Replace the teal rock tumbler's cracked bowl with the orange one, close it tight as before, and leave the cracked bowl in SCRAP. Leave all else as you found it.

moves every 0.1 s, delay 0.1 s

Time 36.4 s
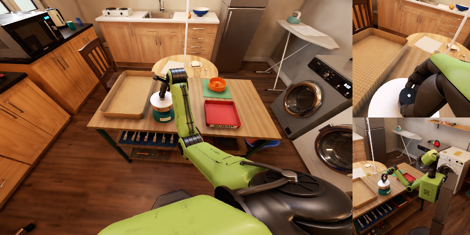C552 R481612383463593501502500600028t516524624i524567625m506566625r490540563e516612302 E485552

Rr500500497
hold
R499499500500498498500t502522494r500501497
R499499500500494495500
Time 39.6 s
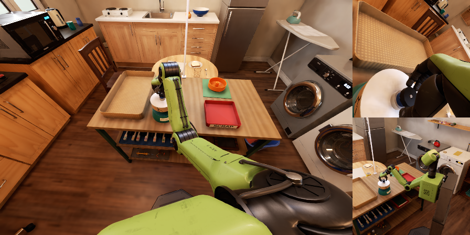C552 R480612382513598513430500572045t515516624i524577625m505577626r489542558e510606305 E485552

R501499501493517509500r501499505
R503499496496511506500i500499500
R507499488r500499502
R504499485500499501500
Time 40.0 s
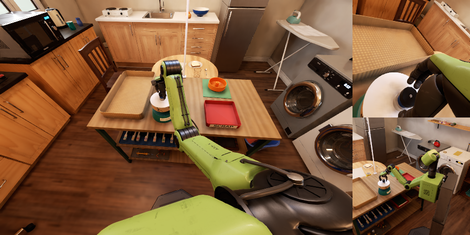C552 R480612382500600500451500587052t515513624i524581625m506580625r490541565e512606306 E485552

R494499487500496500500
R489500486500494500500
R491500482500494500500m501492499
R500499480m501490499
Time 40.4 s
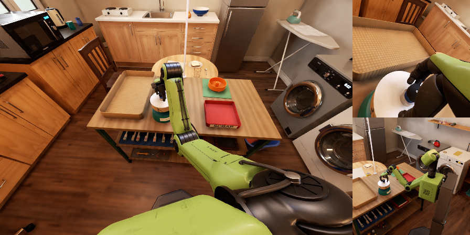C552 R479612376499600500448499585055t515513624i524580625m506587626r490540566e511609302 E485552

R510499481m500489498
R518500487500503499500m499488498
R524500496500507500500m498489498
R527500506499510500500m498492499
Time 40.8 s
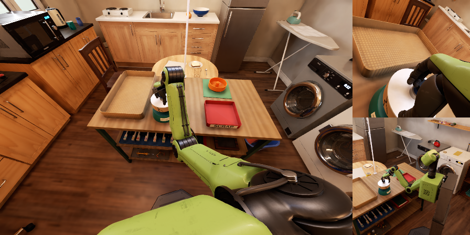C552 R482611369500600500447499585052t515513624i524580625m509582625r490540566e511612299 E485552

R526501514499511499500m498498500
R517501519500508499500m499501501
R504500523500505500500i500503500m499505501
R492500522500501500500i500505500m500506501
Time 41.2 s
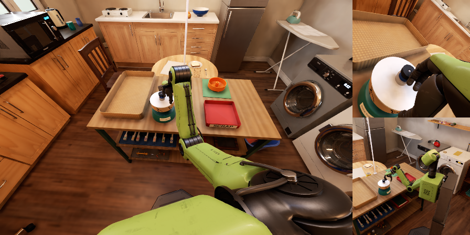C552 R490611373500600500458500591047t515513624i524577625m506574624r490540566e517613302 E485552

R484501517500497500500
R479501508500494500500i502510501
R477501497500493500500i503509501m500501500
R477501489500492500500i503503500
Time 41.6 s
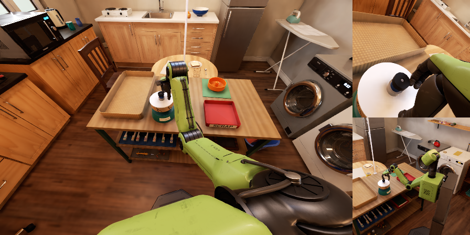C552 R486611380500600500457500590052t515513624i521582625m506580625r490540566e515608305 E485552

R480500487500492500500i502498500
R485500485500492500500i501496500m501497500
R491500481500493500500i500496500m501493500
R500499479i499496500m501491499
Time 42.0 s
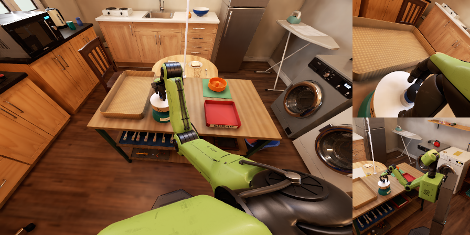C552 R479611376500600500448500585057t515513624i525584625m506587626r490540566e511608303 E485552

R509499480500500500500m500489499
R518500487500503500500m499488498
R524500496500507500500m498488498
R526500506499509500500
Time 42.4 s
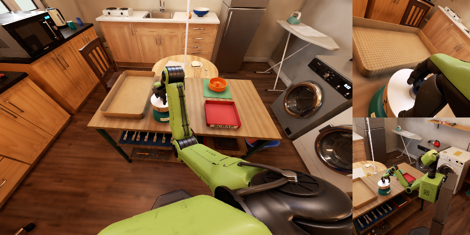C552 R482611369500600501447499585052t515513624i524580625m509581625r490540566e512612299 E485552

R526501514499510500500
R517501519499509500500m499502501
R505501523m500505501
R493501522i500505500m500506501
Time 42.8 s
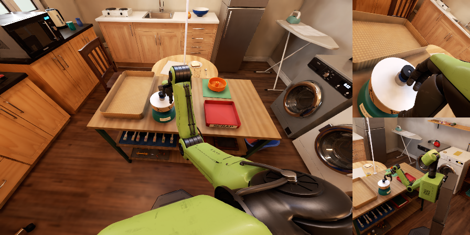C552 R490611373499600500459500591047t515513624i524576625m506574624r490540566e517612302 E485552

R484501517500497500500i501508500
R479501507500494500500i502509501
R478501496500492500500i503508500
R478500489500492500500
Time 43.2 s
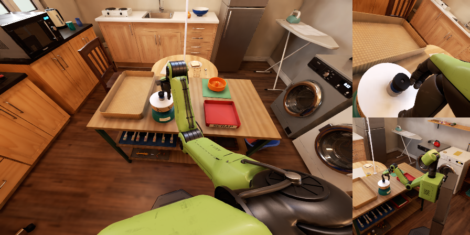C552 R486611380500600500457500590053t515513624i522583625m506580625r490540566e515608305 E485552

R480499488500492500500i502497500
R484500485500492500500i501496500
R490500481500493500500i500496500m501494499
R500500479i499497500m501492499
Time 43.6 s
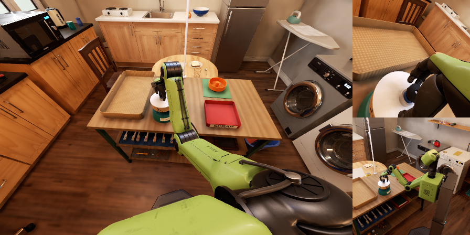C552 R479611376500600500448500585057t515513624i525584625m506587626r490540566e511608303 E485552

R510499480500500500500m501490499
R518499486500503500500i499499500m499488499
R524499495500507500500m498488499
R526500505500509500500m497491499
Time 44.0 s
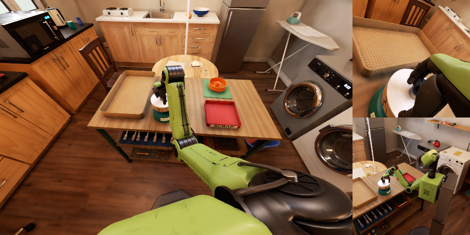C552 R482611369500600500447500585053t515513624i524581625m510582625r490540566e512612300 E485552

R526502514499511500500m498498500
R517502519499509500500m498501500
R505501524500505500500m499505501
R494501523500501500500i500505501m500506501
